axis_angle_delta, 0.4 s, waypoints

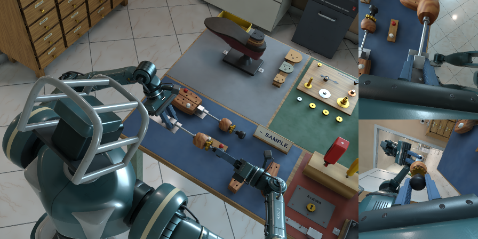R 403 -221 177, 7 100 -1, 50 -4 -87, 30. L 413 -22 177, -3 -57 -82, -100 5 0, 22. Base. Camera -263 -386 1308, 51 25 -82, 54 -84 8

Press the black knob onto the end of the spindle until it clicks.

right position: 0.0 2.2 0.0; rotation: -0.56 0.63 0.54 0.9; gripper: 0.0
left position: -0.2 -0.4 0.1; rotation: -0.20 0.98 -0.07 0.2; gripper: 0.0
base: -0.1 0.0 0.0
